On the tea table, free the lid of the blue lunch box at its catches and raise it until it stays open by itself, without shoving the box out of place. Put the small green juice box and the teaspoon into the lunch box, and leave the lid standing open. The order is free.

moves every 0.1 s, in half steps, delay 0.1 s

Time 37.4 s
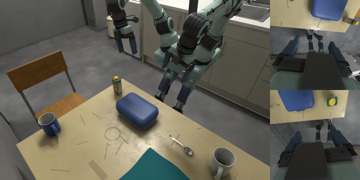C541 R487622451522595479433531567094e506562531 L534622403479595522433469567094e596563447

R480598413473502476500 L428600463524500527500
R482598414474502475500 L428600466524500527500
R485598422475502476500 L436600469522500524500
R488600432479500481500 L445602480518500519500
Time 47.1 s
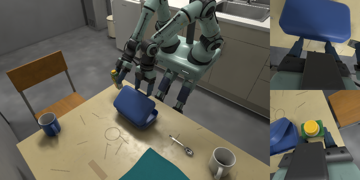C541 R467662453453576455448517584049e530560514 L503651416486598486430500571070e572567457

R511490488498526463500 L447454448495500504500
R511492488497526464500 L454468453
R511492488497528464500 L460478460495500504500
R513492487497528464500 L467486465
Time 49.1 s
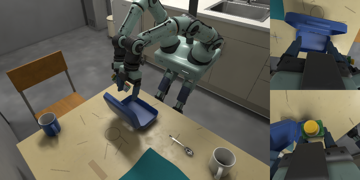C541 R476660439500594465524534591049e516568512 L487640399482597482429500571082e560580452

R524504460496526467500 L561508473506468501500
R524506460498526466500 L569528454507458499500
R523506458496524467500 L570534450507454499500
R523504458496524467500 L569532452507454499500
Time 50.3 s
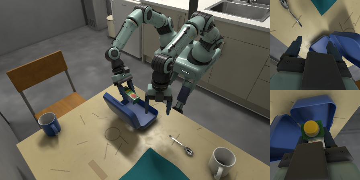C541 R488663417535580452575506566049e508587501 L522653378496599484400496502082e572580443

R525536454499510486500 L570534453507454499500
R521552457 L567534453506454498500
R518560462 L566536454507456499500
R510566474 L555544463507456499500
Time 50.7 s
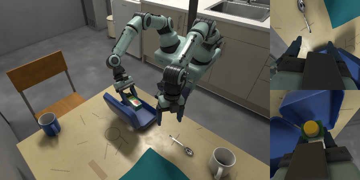C541 R492669409539577449579500561049e507596496 L534659369500599488404497473082e573586437

R503566485 L544556472506454501500
R498556494 L526570484507454499500
R499542498 L514576491504456499500
R498524501 L505558496504470499500
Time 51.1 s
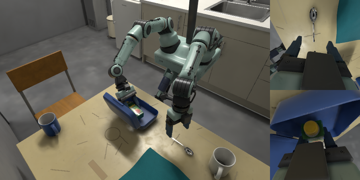C541 R493681406539577449579500561049e507604493 L541669365503600493415499448082e573594433

hold
hold
R500500500
hold
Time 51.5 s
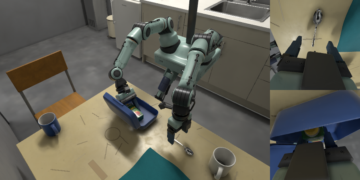C541 R493683406539577449579500561049e506605493 L542675364504600495420500440082e572597432

L500500500
hold
R500500500500500500510 L503510500500500500460
R500500500500500500509 L506528498500498500460
L507544496500498500461
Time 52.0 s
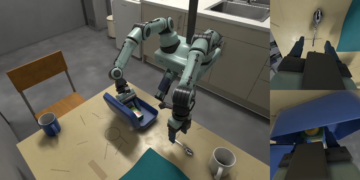C541 R493683406539577449579500561058e506605493 L542677364504600494421500439029e572597432

L506550495500496500500
L505544496
L503536497
L502524499
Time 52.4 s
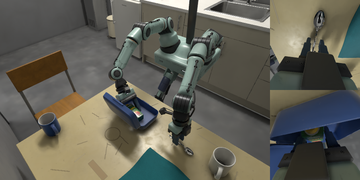C541 R493683406539577449579500561058e506605493 L543684363504600495421500438028e572602430

hold
hold
hold
R495456507 L500500500500500500472
R485414517
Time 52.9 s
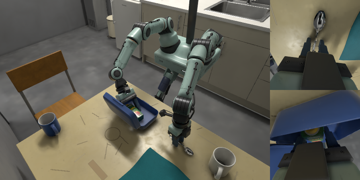C541 R493682407539577449579500561058e506604493 L543686363504600495421500438022e572602430

R469394538
R454414561
R439440581
R427452591
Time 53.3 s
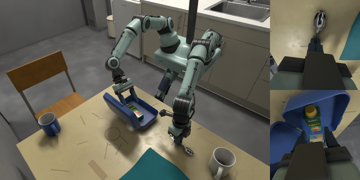C541 R488667414539577449579500561058e504591501 L543686363504600495421500438006e572603430

R423460599
R423462599 L500500500
R423462599e473468553
R427466593
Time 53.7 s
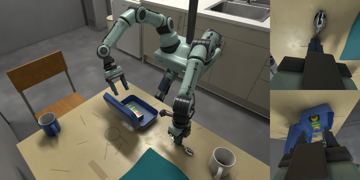C541 R474659431539577449579500561058e498583511 L543686363504600495421500438006e572603430

R449476565
R475488533
hold
hold
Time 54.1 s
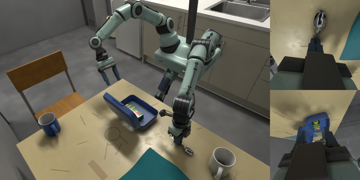C541 R466655442539577449579500561058e496581516 L543686363504600495421500438006e572603430

R500500497
hold
hold
hold
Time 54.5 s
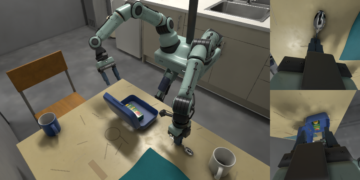C541 R466655441539577449579500561058e496582516 L543686363504600495421500438006e572602430

hold
L490460513
L477424529500498500500
L459398551500496500500
L448410569500494500500
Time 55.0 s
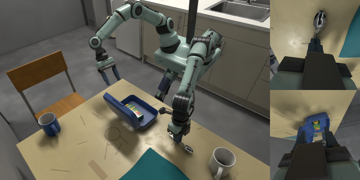C541 R466655441539577449579500561058e496582516 L540676367504600494422500437006e571594434

L435440584500494500500
L427466593500494500500
L421488603502494499500
L420494604502494499500
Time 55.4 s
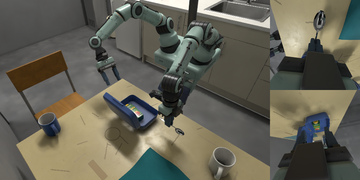C541 R466655441539577449579500561058e496582515 L529668381504600494424499435006e567584443

L420498604500494500500
L417500604500494500500
L418500605500494500500
L420502601
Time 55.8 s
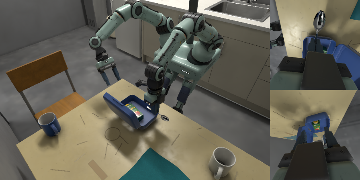C541 R466655441539577449579500561058e496582516 L515667399505600495427500432006e560580453

L435518584500496500500
L452540562
L475566533
L489578514
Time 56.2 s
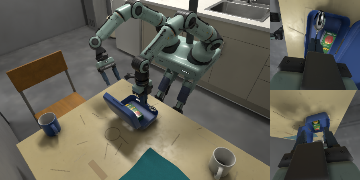C541 R466655441539577449579500561058e496582516 L504671414505600495428500430006e554582459

L498576501
L499560498
L500536500
L500514500
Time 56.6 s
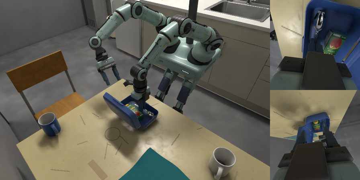C541 R466655441539577449579500561058e496582516 L503684415505600495428500430006e551588458

L500502500
hold
L500500500500498500500
hold
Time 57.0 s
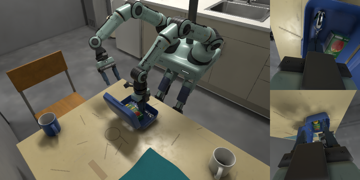C541 R466655441539577449579500561058e496582516 L503685415505600495428500430006e551588458

hold
L500498500500500500510
L500500500500500500508
hold
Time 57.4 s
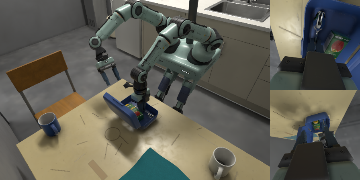C541 R466655441539577449579500561058e496582516 L503685415505600495429500430016e551588458

L500500500
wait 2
L500496500
L500478500
L500454500
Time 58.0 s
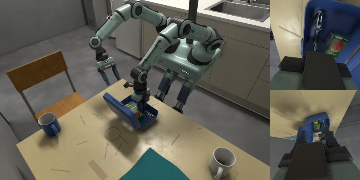C541 R466655441539577449579500561058e496582516 L503684415505600495429500430014e551587458

L502424499
L510406497
L536404484
L565416473
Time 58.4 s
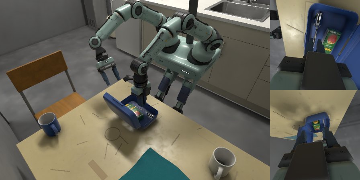C541 R466655441539577449579500561058e496582516 L505669414504600495429499430014e556579459

L591430462
L592440464
L567458474
hold
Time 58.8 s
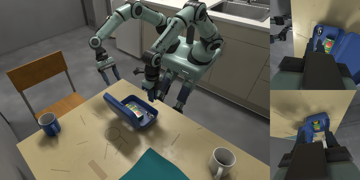C541 R466655441539577449579500561058e496582516 L520658408504600495429499430014e567569458

hold
hold
hold
L502500499
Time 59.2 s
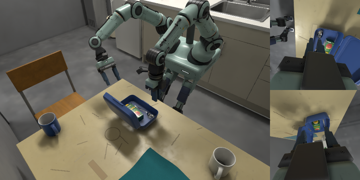C541 R466655441539577449579500561058e496582516 L521657407505600495429500430014e568569458

hold
hold
L502500499
hold
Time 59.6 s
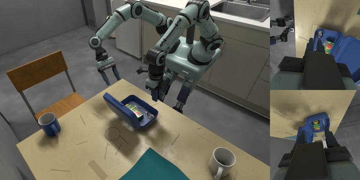C541 R466655441539577449579500561058e496582516 L521657407505600495429500430014e568569458

hold
hold
hold
hold
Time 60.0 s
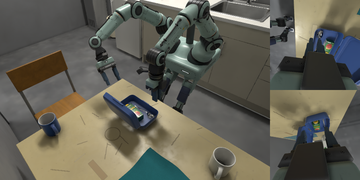C541 R466655441539577449579500561058e496582516 L521657407505600495429500430014e568569458

done
